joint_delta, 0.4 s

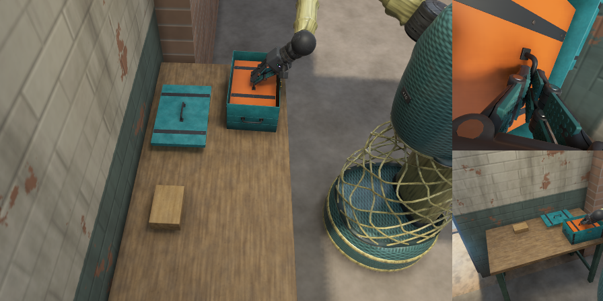R joints 109 60 62 136 45 77 7, 663 -252 145, 66 -14 -74, 72 -16 68, 6. Torso joints 573. Camera 902 853 1191, -6 -59 -81, -99 11 0

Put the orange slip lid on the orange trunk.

R493498494499488498506494
